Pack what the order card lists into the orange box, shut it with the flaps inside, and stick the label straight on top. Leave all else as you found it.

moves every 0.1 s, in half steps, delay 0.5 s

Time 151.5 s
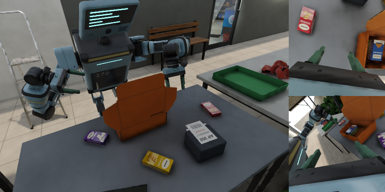C533 R414591430595528511499537407110e334644446 L541612437512593466406500466076e561575526

L580536480497504498500
L560536480
L536532485498502499500
L516522489
hold
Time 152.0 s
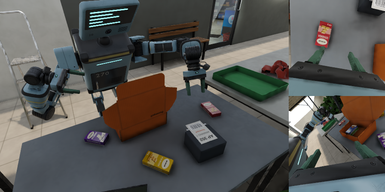C533 R414591430595528511499537407110e334644446 L568617435511593464405499470076e563578530

L500502500
hold
hold
L508512496500500500497
L517526490
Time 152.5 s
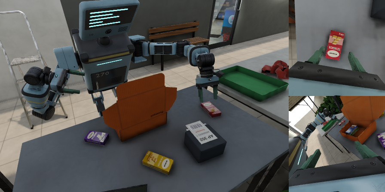C533 R414591430595528511499537407110e334644446 L583626431511592462404500473076e562582526

L515540486
L509544482500500500497
L505540484
L502532487500500500497
L502518494
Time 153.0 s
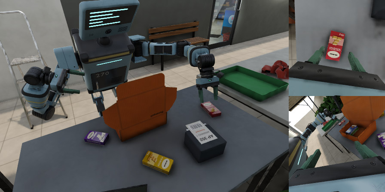C533 R414591431595528511499537407110e334644446 L584627430511592462404500473076e562583526

L501504498500498500497
hold
L500500500500500500497
hold
L500500500500500500497
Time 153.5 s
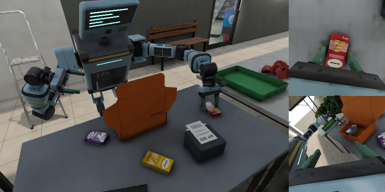C533 R414591430595528511499537407110e334644446 L586637426510592462404500473067e560587521

hold
L500500500500500500497
hold
L500500500500500500497
hold
